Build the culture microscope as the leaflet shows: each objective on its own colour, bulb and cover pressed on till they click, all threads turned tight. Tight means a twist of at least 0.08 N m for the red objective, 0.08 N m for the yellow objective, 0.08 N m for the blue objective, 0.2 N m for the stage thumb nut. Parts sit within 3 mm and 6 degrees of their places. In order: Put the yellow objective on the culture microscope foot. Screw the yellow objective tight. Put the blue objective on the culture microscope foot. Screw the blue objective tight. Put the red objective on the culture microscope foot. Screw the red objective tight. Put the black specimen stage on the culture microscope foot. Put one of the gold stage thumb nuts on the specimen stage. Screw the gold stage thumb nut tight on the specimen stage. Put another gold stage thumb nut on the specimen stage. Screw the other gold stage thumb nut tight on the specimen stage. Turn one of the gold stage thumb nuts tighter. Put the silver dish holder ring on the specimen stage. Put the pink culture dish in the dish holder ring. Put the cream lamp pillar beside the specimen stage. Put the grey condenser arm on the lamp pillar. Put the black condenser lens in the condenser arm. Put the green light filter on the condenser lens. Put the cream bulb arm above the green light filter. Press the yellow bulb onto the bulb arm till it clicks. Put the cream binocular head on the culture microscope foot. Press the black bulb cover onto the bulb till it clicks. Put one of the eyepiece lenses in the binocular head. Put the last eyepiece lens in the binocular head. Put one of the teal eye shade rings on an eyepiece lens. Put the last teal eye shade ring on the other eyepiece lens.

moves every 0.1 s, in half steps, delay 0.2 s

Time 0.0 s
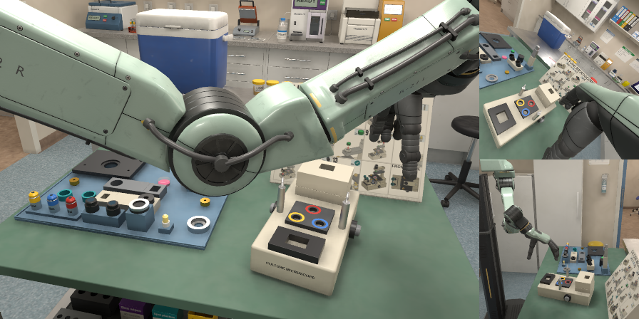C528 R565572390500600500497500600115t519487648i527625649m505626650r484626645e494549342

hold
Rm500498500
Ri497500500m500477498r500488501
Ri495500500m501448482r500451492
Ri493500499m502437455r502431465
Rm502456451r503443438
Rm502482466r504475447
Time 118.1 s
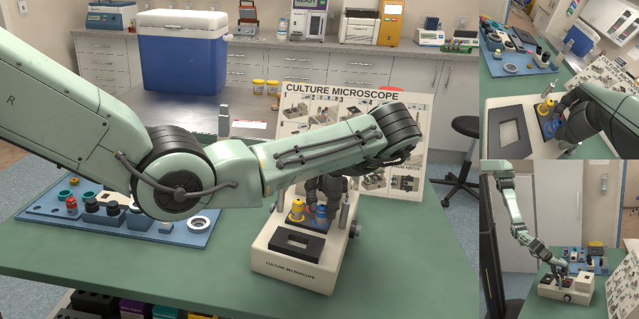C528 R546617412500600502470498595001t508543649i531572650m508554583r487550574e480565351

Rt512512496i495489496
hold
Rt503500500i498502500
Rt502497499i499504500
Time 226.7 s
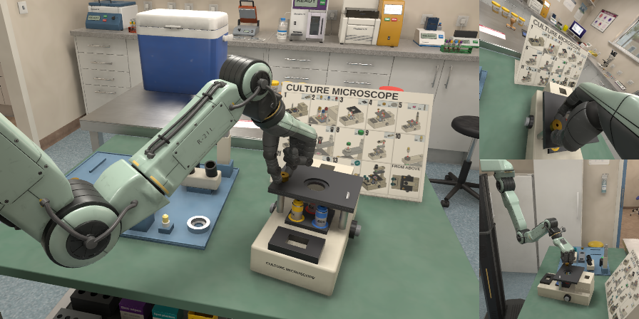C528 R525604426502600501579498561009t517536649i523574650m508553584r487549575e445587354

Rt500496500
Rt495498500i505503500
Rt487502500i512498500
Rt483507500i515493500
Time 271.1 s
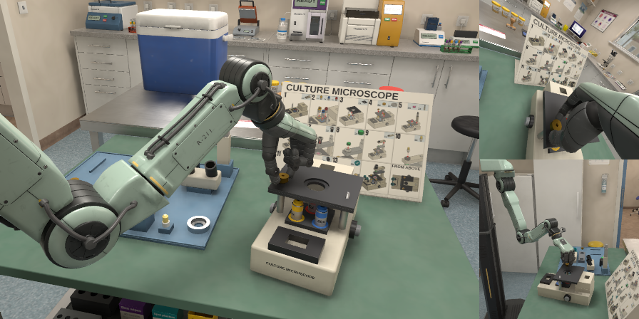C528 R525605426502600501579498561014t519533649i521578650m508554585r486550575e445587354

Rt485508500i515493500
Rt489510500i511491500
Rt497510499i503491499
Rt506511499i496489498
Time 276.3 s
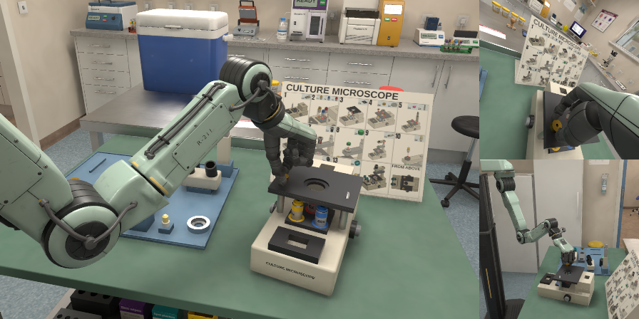C528 R525605426501600501579498561001t507541648i531570650m508554585r486550575e445587354

Rt512509498i496492497
Rt505497500i499503500
Rt503494500i501506500
Rt501495500
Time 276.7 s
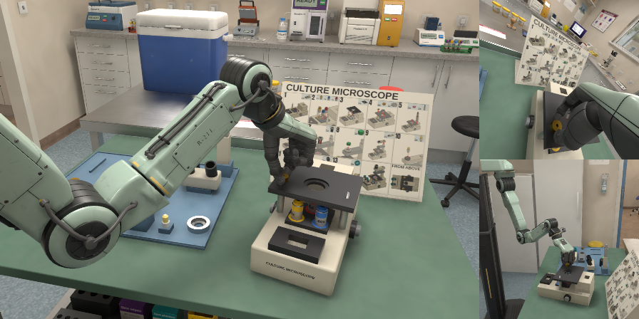C528 R525605426502600501579498561006t510538648i526573650m508554585r486550575e445587354

Rt497498500i504502500
Rt492502500i507498500
Rt490506500i510495500
Rt491507500i508494500
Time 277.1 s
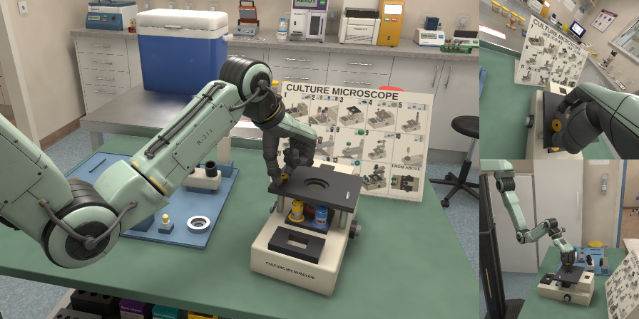C528 R525605426502600501579498561013t510533648i529578650m508554585r486550575e445587354

Rt498508500i503493499
Rt505510500i496490498
Rt510512499i493488497
Rt511507500i494491498
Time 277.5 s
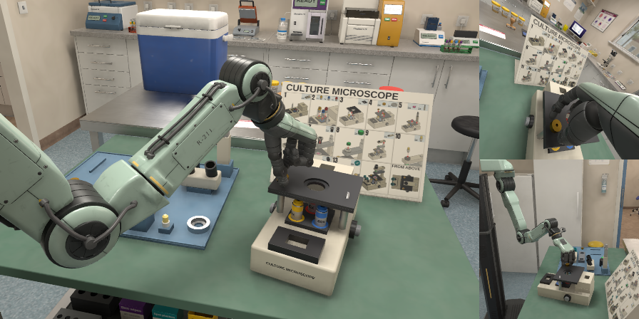C528 R525605426502600501580498561001t501542648i538570649m508554585r486550575e445587354

Rt511506500
Ri496492498
Ri496492497
Rt510507499
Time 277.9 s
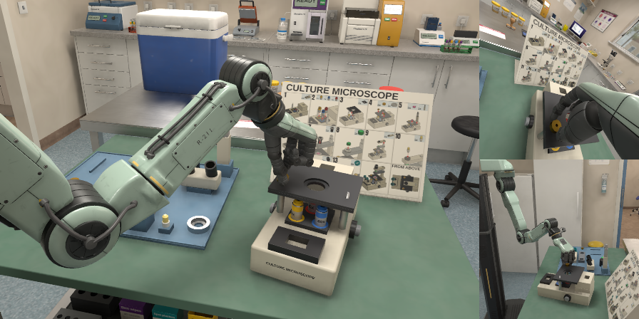C528 R525605426502600501579498561000t505543649i535569650m508554585r486550575e445587354

Ri496492497
Rt510508499
Rt510508499i496492497
hold
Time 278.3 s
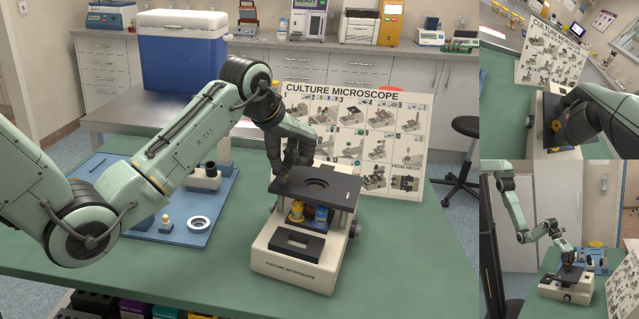C528 R526605426502600501579498561002t506541649i533570650m508554585r486550575e445587354

Rt508511498i497490496
Rt504506499i499494498
Rt499499500i502501499
Rt498496500i503504500
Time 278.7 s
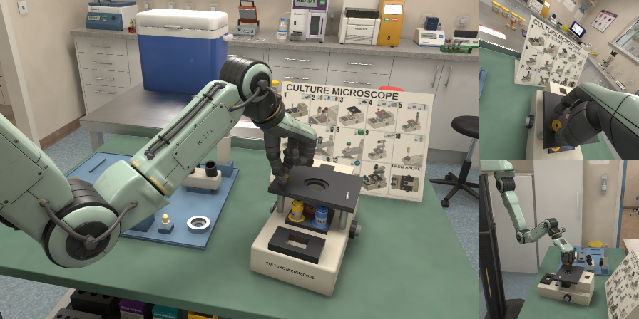C528 R525605426502600501579498561002t506541649i532571650m508554585r486550575e445587354

Rt500494500i500505500
Rt506493500i495506500
Rt511494500i490505500
Rt512496500i489504500
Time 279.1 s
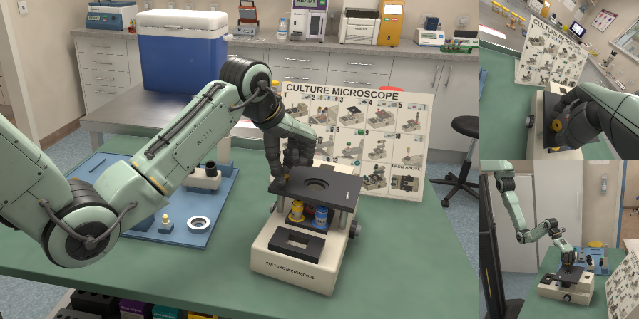C528 R525605426501600501579498561009t505536649i533575650m508554585r486550575e445587354

Rt499501500i501500500
Rt502500500i497501500m500499503r500499503
Rt504499500i496501500m499499505r500498505
Rt506503500
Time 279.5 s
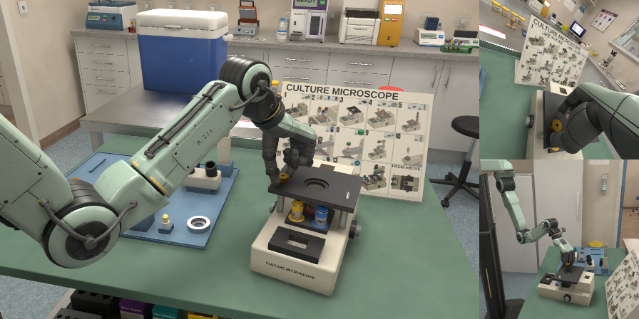C528 R525605426502600501580498561015t514533649i526579650m508554585r486550575e445587354

Rt503506500i498496500m500500502
Ri500495500
Rt501500500i500494500
Rt500499500i500494500
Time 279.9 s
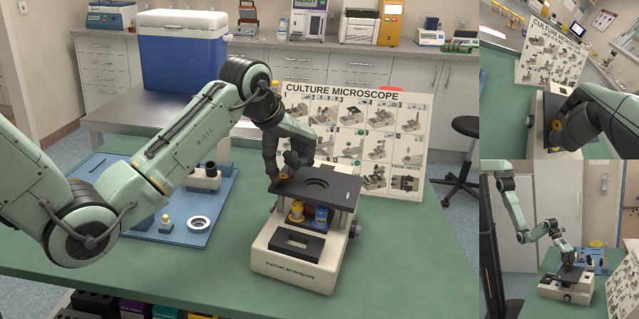C528 R525605426502600501580498561011t519535649i521578650m508553590r486548580e445587354

Rt500505499i500496499r500500499
Rt501511498i501493498m500500497r500500497
Rt501509498i501496498m500499496r500500496
Rr500500496
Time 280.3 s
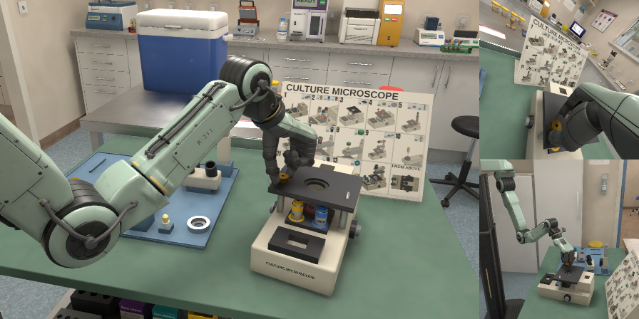C528 R526605426502600501580498561010t519535649i521575651m508553590r486548579e445587354

Rt501507498m500500496r500500496
Rm500500496r500500497
Rm500500496r500501497
hold
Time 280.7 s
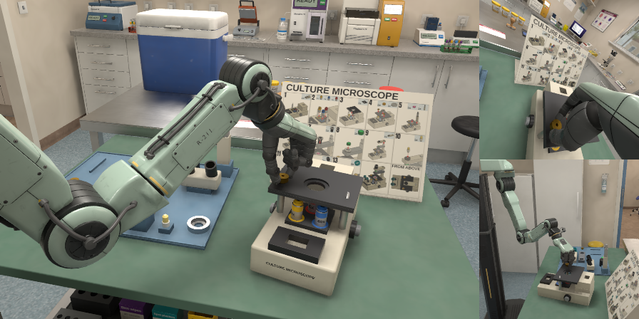C528 R525605426501600501579498561009t519536649i521576650m508552584r486548574e445587354

Ri501494499m500501497r500501498
Rr500501498
Rm500501498r500501498
Rt501508498r500501499
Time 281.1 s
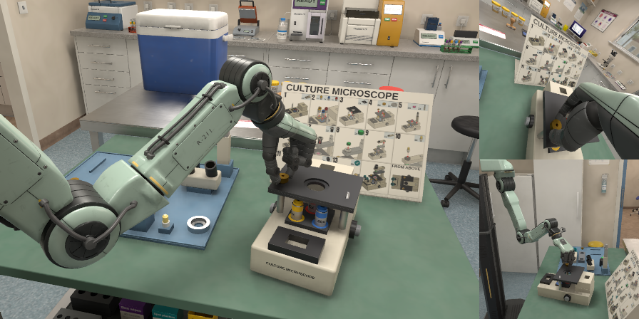C528 R525605426502600501579498561009t519536649i521576650m508553580r486549571e445587354

Ri500494498m500500498r500501499
hold
Rt501509498
Ri501493498m500500499r500500499
hold
Rm500501499r500501499
Rr500501499
hold
Rm500500499
Rt501513497i502488497m500500501
Rt501503499i501497499m500500502r500500502
Rt500495500i500505500m500500503r500499503
Rt497496500i502505500m500500503r500499503
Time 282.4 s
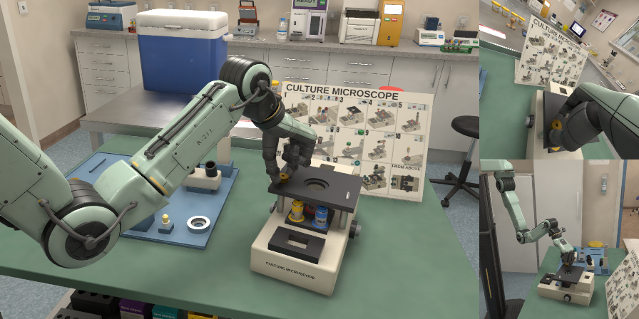C528 R525605426502600501579498561009t519536649i521575650m508554576r486552568e445587354

Rt491499500i508502500m500500503r500499502
Rt486504500i514496500m500500503r500500502
Rt485508500i514492500r500500502
Rt491509500i508491500m500500502
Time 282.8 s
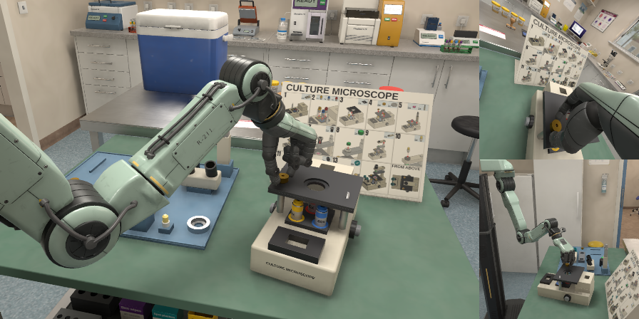C528 R525605426502600501579498561015t515532649i525579650m508554580r486551571e445587354

Rt501510500i500491499r500500501
Rt508512499i494489497r500500501
Rt510512499i493488497m500500501
Rt510506500i495493498r500500501
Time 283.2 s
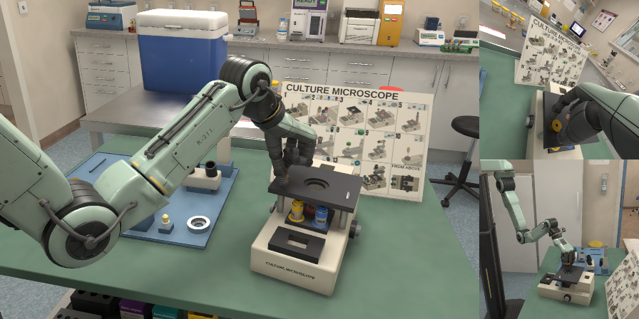C528 R525605426502600501580498561000t502542649i537569650m508554583r486551573e445587354

Rt511505499
Rt512506499i495493497
Rt513506498i494493496m500500501
Rt514507498i494493496
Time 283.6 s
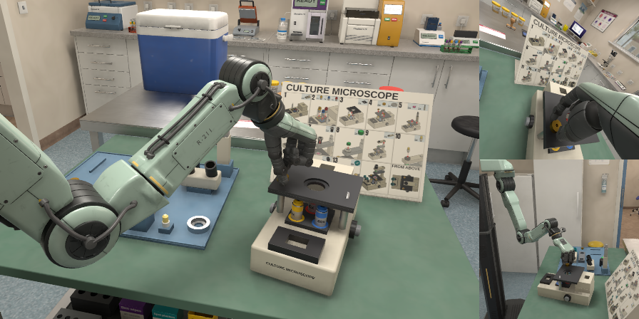C528 R525605426502600501579498561000t505543649i534568650m508554584r486551574e445587354

Rt514508497i494493496r500500501
Rt514509497i494492496
Rt514510497i495491497
Rt514511497
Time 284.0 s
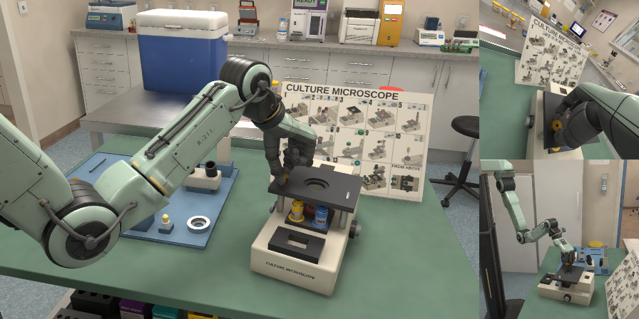C528 R525605426502600501579498561004t508539648i528572650m508554584r486551574e445587354

Rt508497501i497503501
Rt507495501i498506500
Rt504495500i500505499
Rt496498500i506502500
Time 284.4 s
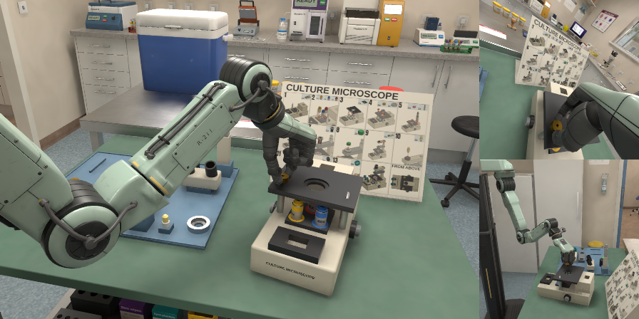C528 R525605426502600501579498561009t514536648i522575650m508554584r486551575e445587354

Rt488503500i512498500
Rt484508500i514493500
Rt488509500i510491500
Rt497509499i503491499
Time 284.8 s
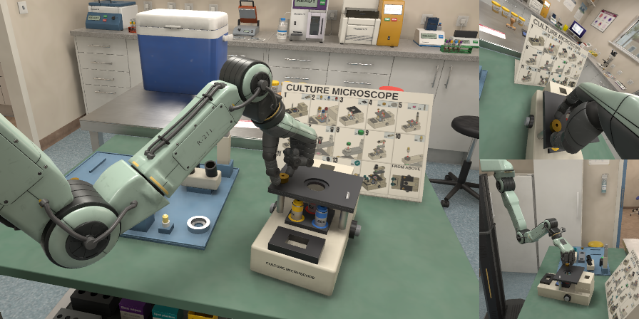C528 R525605426502600501579498561015t512532649i528579650m508554584r486551575e445587354

Rt506511499i496490498
Rt511512499i494488497
Rt511507500i495491497
Rt511506500i495492497
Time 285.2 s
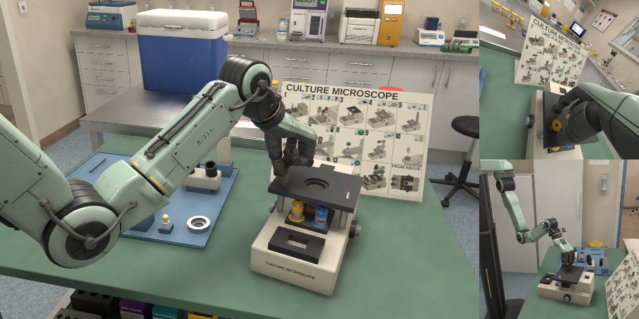C528 R525605426502600501580498561000t503544649i536568650m508554584r486551575e445587354

Rt512507499
Rt513507498i494492496
Rt514507498i493492496
Rt515507498i493492496
